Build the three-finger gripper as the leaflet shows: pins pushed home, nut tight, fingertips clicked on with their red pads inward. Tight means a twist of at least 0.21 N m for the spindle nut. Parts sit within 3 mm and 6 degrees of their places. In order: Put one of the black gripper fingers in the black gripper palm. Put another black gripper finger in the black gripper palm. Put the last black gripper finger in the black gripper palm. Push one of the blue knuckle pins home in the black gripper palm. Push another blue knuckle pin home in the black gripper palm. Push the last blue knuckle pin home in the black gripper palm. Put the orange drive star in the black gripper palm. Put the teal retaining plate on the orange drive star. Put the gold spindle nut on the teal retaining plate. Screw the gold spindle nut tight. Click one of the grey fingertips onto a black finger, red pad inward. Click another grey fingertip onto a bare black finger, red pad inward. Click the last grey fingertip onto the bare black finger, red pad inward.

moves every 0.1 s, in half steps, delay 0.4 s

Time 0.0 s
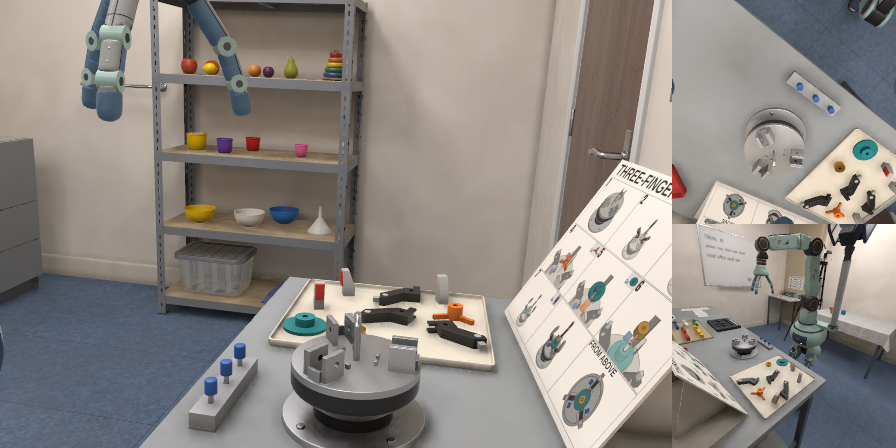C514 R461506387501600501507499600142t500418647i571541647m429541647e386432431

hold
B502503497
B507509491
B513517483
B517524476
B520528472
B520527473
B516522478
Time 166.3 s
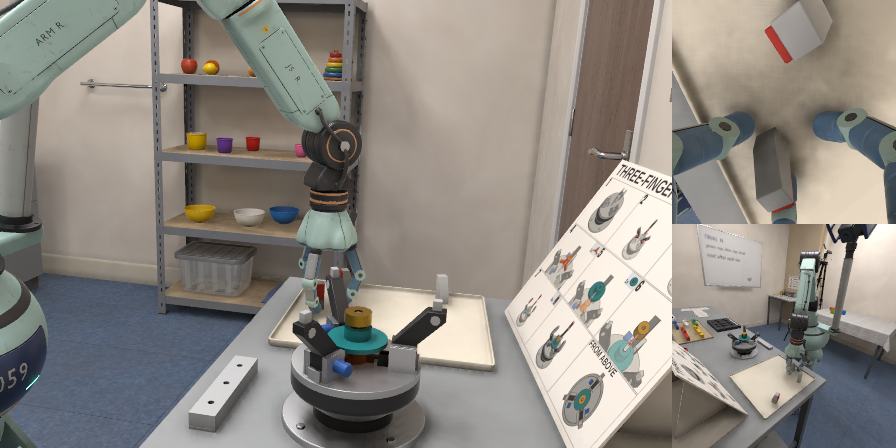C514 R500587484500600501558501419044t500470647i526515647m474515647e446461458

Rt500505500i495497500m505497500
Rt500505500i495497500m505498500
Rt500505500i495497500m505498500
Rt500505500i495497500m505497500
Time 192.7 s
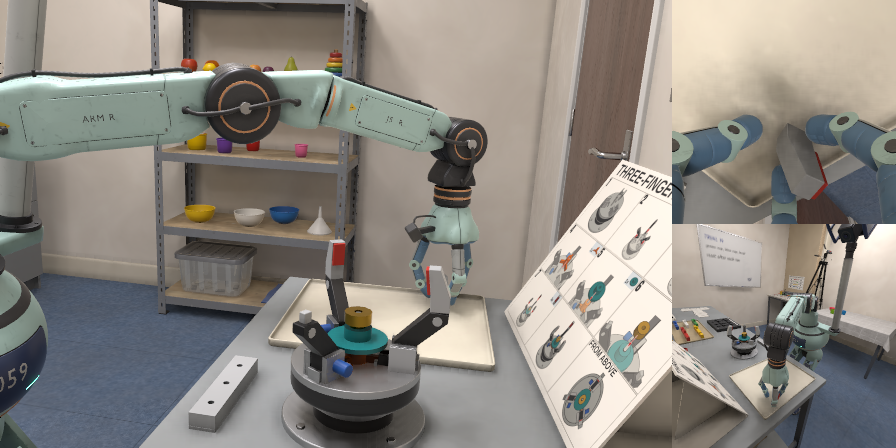C514 R550585494501600501481499598033t500475647i521512647m479513647e468510467

Rt500506500i495498500m505498500
Rt500506500i495497500m505498500
Rt500506500i497499500m503499500
Rt500506499i499500499m500500499
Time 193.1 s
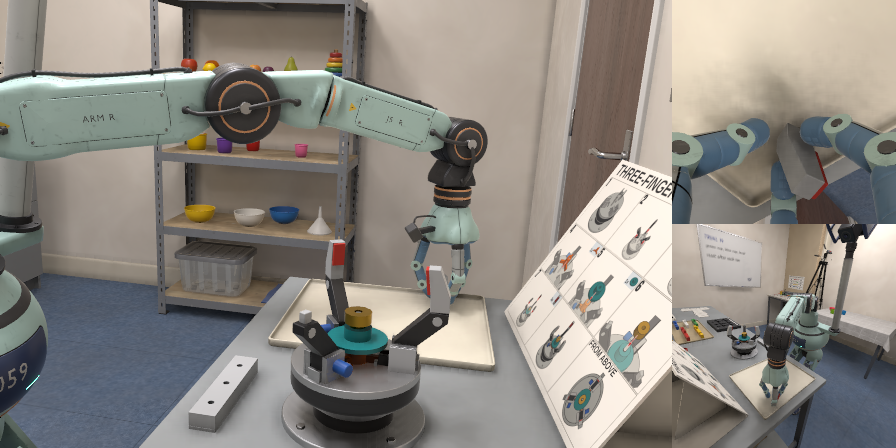C514 R550585494501600501481499598024t500481647i518510647m482510647e468510467

Rt500506499m500500499
Rt500502500i497499499m502499499
Rt500505497i490494495m511494495
Rt500509494i483490491m518490491
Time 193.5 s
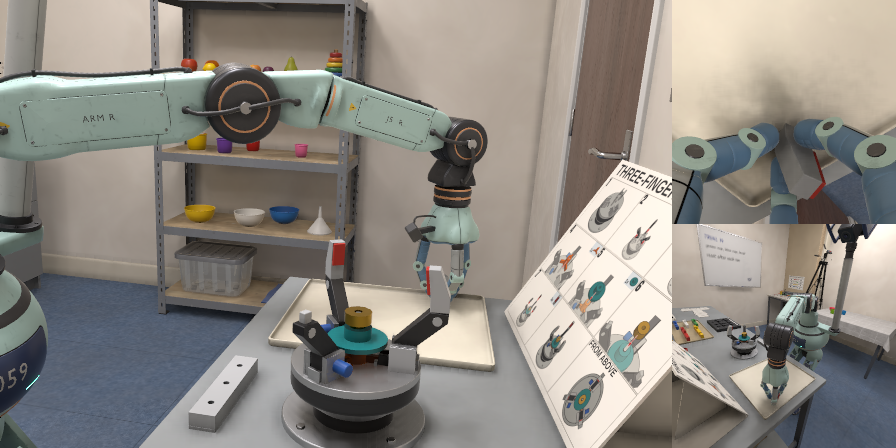C514 R550585494501600501481499598015t500487647i515508647m485508647e467510467

Rt500513491i479488487m522489487
Rt500513492i479490488m521490488
Rt500512493m520491488
Ri480491488
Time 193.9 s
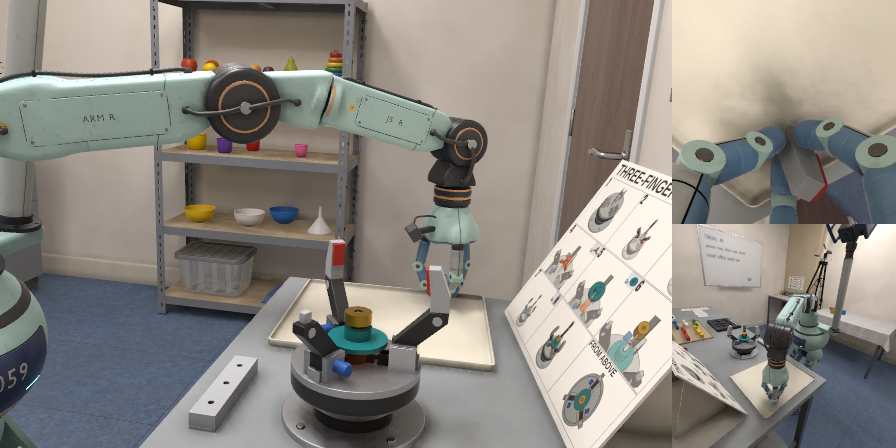C514 R550585494501600501481499598012t500492647i514508647m485508647e468510467

hold
Ri479492488
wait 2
R500494500
R499484498
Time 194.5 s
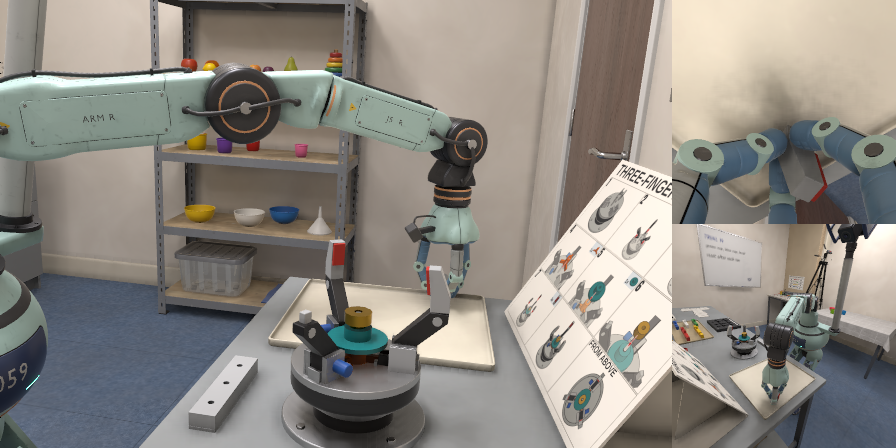C514 R550585494501600501481499598007t500494645i513506646m487506646e468510467

R497466486500504500500m521492488
R494448468500508500500
R488438440498512501500
R483432418496516501500
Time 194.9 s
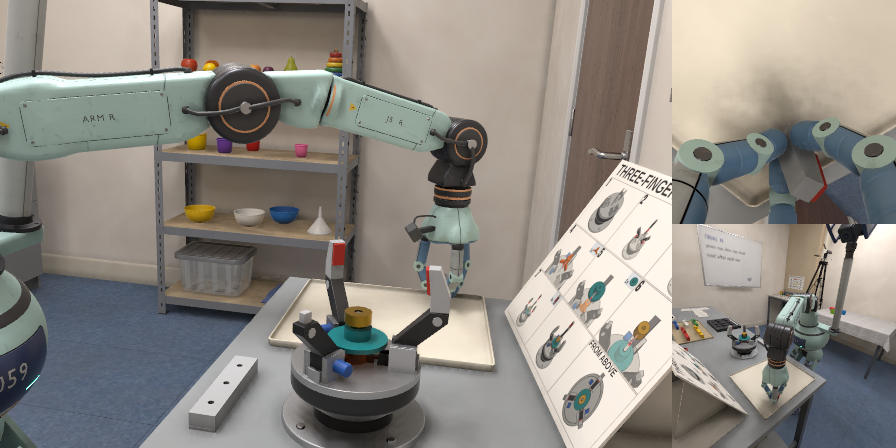C514 R550585494501600501481499598007t500494645i513506646m487506646e467510467

R477434406497520503500
R473440403499522503500
R470444400498522501500
R465444398496522501500
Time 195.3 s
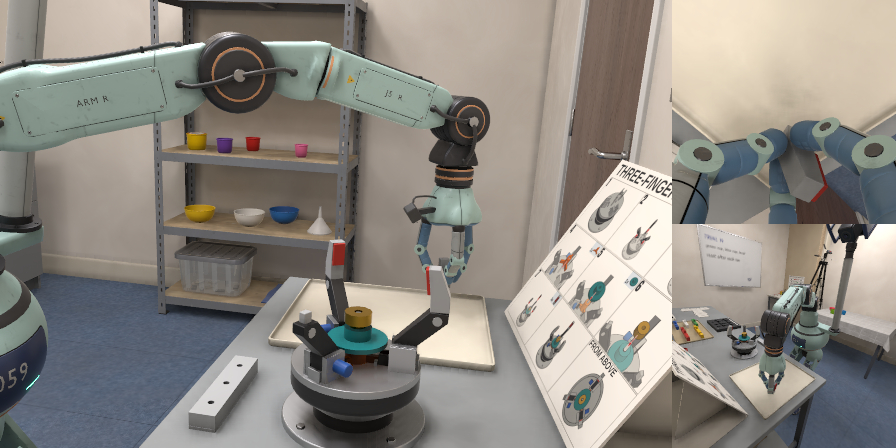C514 R549575487501600500486500599007t500494645i513506646m487506646e466497462

R461448399495522504500t500511494i478493488m522493488
R459454400497522503500
R455456400496524501500
R450458399496524501500
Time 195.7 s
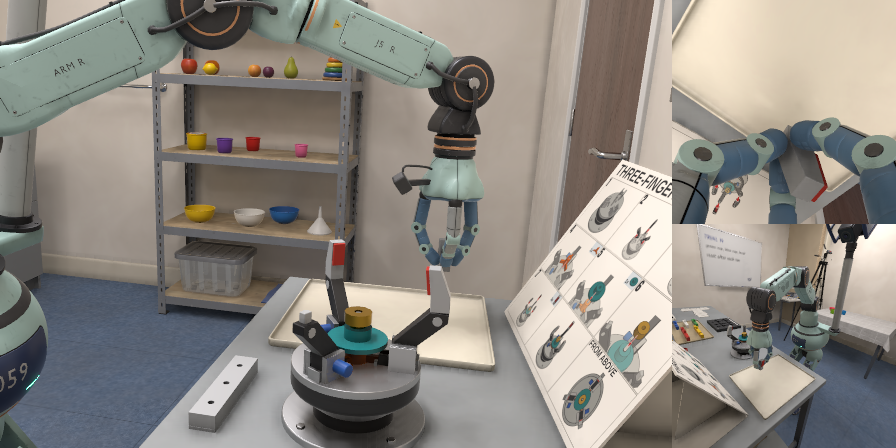C514 R543561465501600499502501600007t500494645i513506646m487506646e460478451

R447464401497524503500
R445468401497524503500
R441472403494524502500
R435476403494526502500
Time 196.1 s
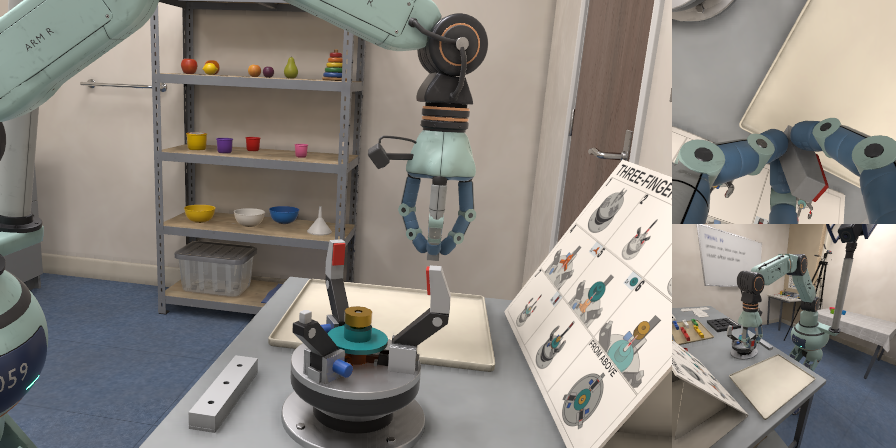C514 R534551443499600497520503598007t500494645i513506646m487507646e451465441

R432482406497526503500
R427488406497526503500t500509495i478493487
R424496409496526501500
R424504416496524501500
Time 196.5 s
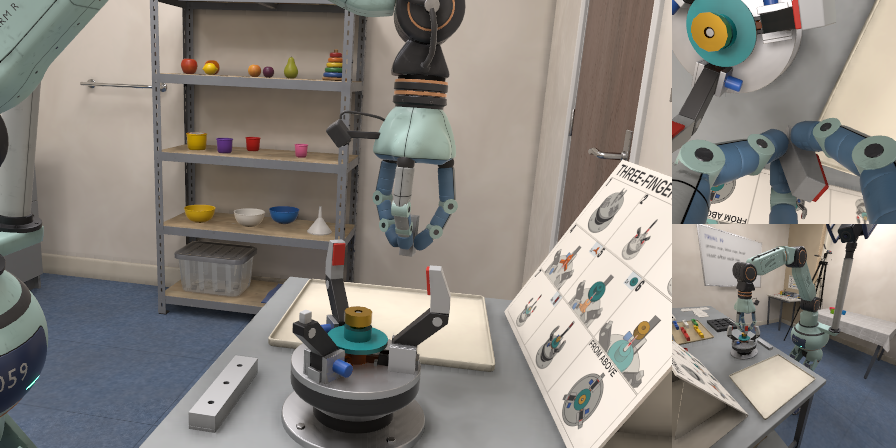C514 R523544423498600495535505594007t500494645i513507646m487507646e441455432

R435516431496522501500
R450526449496518501500
R474528471
R489524489
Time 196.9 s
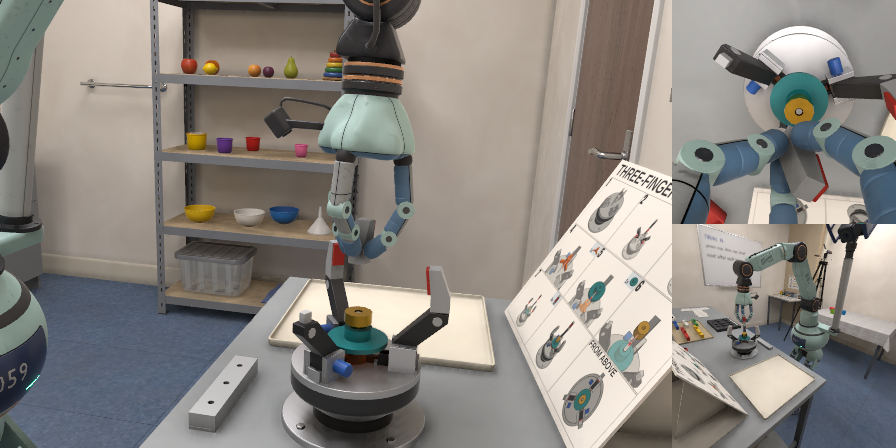C514 R508541403496600494553507585007t500494645i513507646m487507646e431447426

R497512499
R500504500
Rt500508496i477493487m523493487
hold
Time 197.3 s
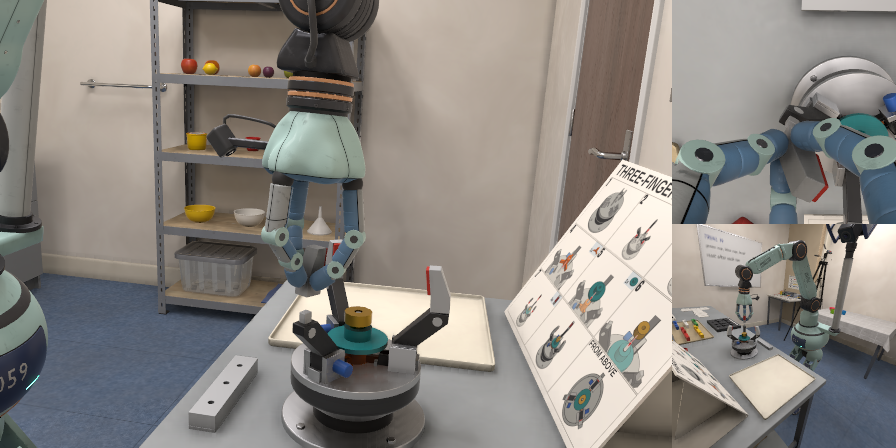C514 R495546388494600493565509576007t500494645i513507646m487507646e426445423

R500500500500502500500t500511494i473491483m527491483
R499502498504502499500t500518488i465486473m535486473
R499502496507500495500t500519487i464485471m536485471
R499504496510498492500
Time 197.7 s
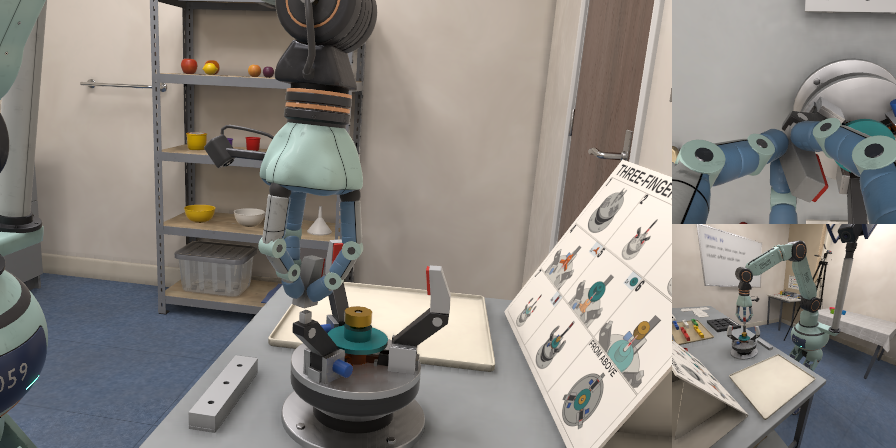C514 R494547388494600492565510576007t500494645i513507646m487507646e427446423

R499504496510498492500
R499506498t500517489
R500510500i464485471m536485471
R500512500502502499500
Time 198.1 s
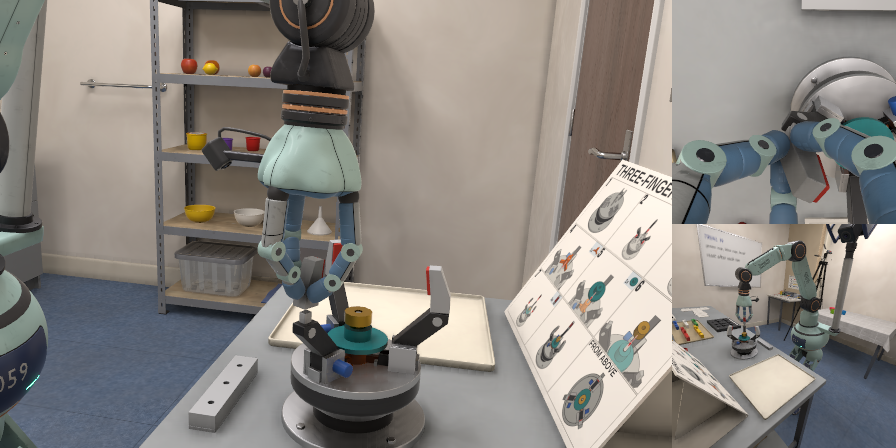C514 R494548388495600495565507575006t500496644i512507646m487507646e427446423

R497510497505502496500
R493508494508502493500
R493508492510502492500
R493510494510500492500
